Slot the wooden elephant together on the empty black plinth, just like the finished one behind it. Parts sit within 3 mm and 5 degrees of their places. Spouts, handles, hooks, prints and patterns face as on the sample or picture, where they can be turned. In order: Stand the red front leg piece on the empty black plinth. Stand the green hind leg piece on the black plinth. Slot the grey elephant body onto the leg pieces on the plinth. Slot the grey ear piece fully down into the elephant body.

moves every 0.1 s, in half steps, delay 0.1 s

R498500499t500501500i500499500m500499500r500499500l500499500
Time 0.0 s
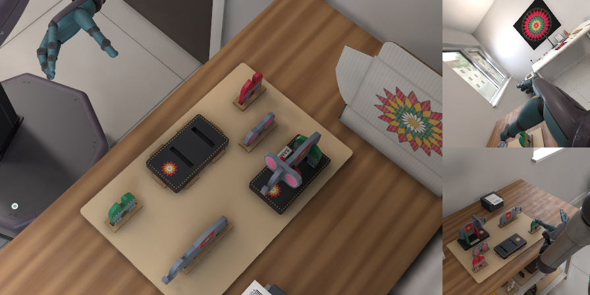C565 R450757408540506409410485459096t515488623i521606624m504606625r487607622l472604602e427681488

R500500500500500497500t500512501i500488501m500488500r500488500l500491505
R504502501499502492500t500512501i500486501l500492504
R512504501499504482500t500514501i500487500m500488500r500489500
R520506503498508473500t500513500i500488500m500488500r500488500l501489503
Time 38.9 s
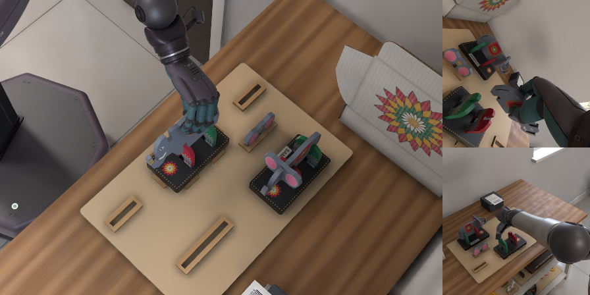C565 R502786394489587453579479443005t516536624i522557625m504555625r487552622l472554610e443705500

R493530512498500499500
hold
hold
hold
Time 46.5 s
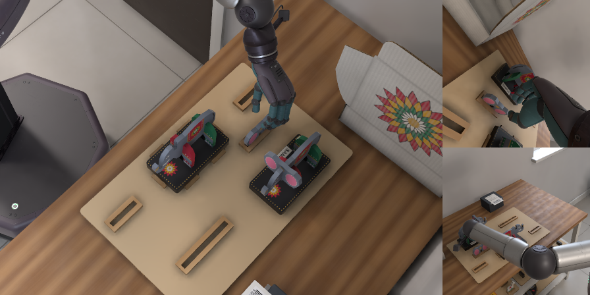C565 R541805406473592472576503435025t515527624i521566625m504566626r488567622l472569610e462736488

hold
hold
hold
hold
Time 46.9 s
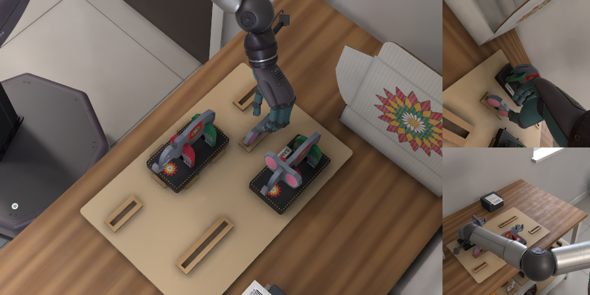C565 R541807406473592472576502435025t515527624i521566625m504566626r488567622l472569610e462737488

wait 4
R497508498
R497518498
R496534499
R496542499t500504500i500496500m500496500r500496499l500497500
R496544499t501505499i500498499m500498499
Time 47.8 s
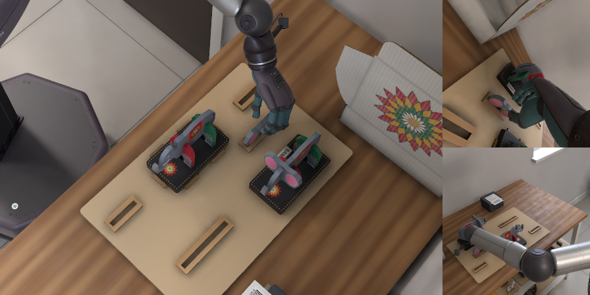C565 R541811406473592472576502435023t515528624i521566625m504566626r488566622l472568610e463739488

R498536499t500503500i500497500m500497500r500497500
R498522499t500505499i500498499m500498499
Rt500500501i500499500m500499500
Rt500505499i500498500m500498500
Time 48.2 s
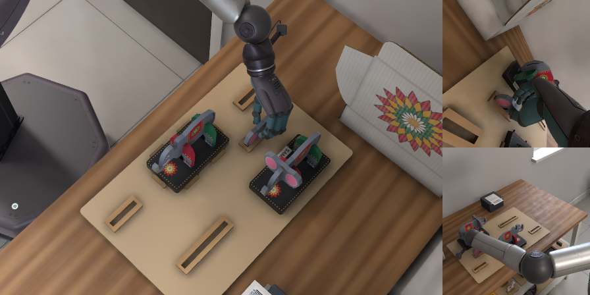C565 R541816406473592471576502435015t515533624i521562624m504563625r488563622l472566610e463742487

Rt500502501m500496501r500495500l500494500
Rt500503500i500497500m500495500r500494500
Rt500502501i500497501m500495500r500494500l501494500
Rt500504500i500497501m500494500r500494500l501493500
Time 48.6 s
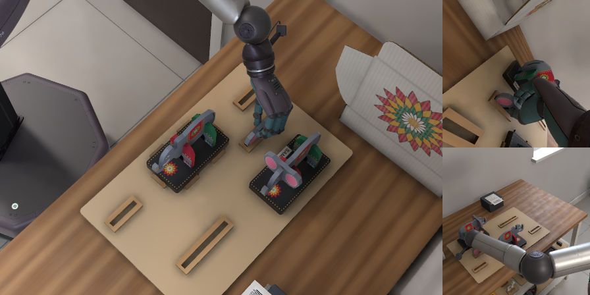C565 R541816406473592472576502435009t515535624i521560625m504558625r488558622l472560610e463742487

Rt500499500i500496500m500499500r500494500l500494500
Ri500493499r500497499l500495499
Rr500500499
Rt500506498i500499499m501498499r500499499l500498500
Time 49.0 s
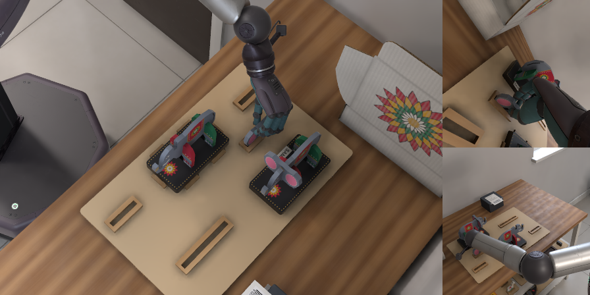C565 R541816406473592472576502435009t515532625i521555626m504557626r488554622l473553609e463742487

Rt501514496i500497498m501496498
Rt502520494i500493497m500495498
R498496499t502520493i499490496m500495498r500498499
R498484499r500497499
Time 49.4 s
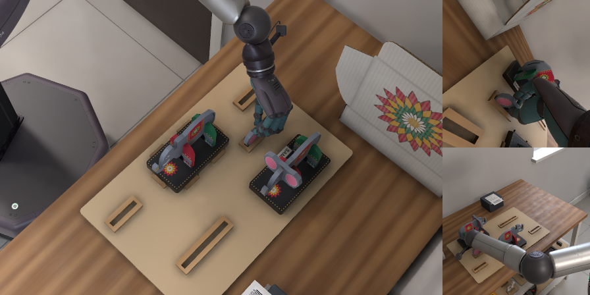C565 R541816406473592471576502435005t516536624i521556625m504556625r487555622l472552609e463742487

R497464498
R491432496501494498500e491456508
R480408493501486498500r501496498
R467398487501472496500
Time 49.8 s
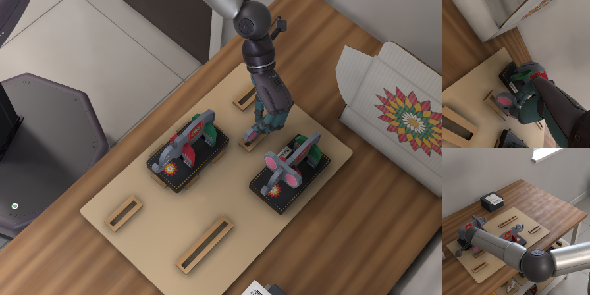C565 R540808406474592471578502437005t516536624i520557625m504555625r487553621l472552609e462735488

R453406482501460496500
R444422478501452496500t500518494i500489496m500495498r500499500
R439438474500450497500
R437450475500450497500
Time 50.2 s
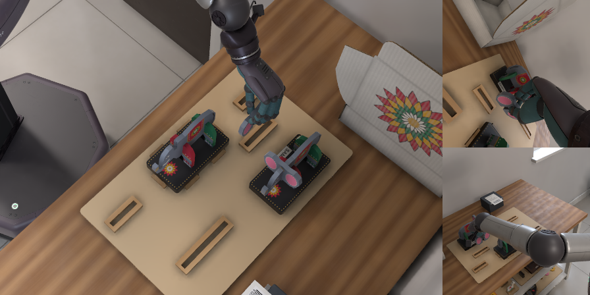C565 R533795402484593467591500458005t516536624i520557625m504555625r487553621l472552609e455711485

R438454476500448497500
R438454476501448496500
R440452477499448494500
R444450478499450494500
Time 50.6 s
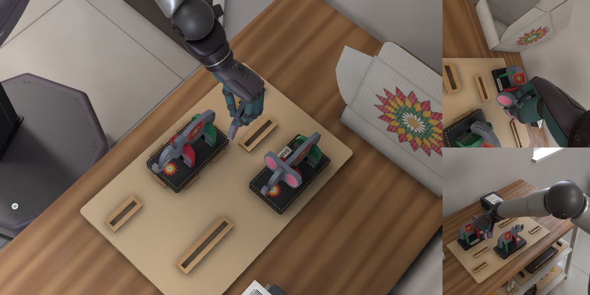C565 R523788398495593464599499484005t516536624i520557625m504555625r487553621l472552609e442685461

R449450481499452494500
R450452483499454494500t499517494i500488496r501498499e389448348
R452454481499454494500e391466365
R448454479501452496500
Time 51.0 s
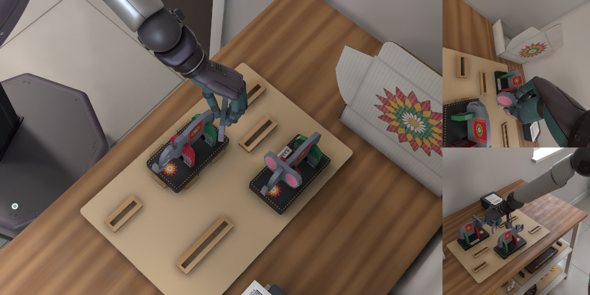C565 R515781395507593464599496510005t516536624i521557626m504555625r488553621l472552609e424674435

R447454477501450496500
R444452475501450496500
R441452475502448494500
R441452473502448494500
